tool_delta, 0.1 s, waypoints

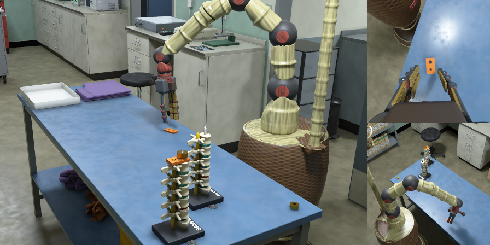R -50 682 1901, 13 99 -9, -59 0 -81, 53. Base. Camera 749, 1 35 94, 100 -2 0

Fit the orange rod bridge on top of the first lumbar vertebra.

R498503526500499502500 B500500499
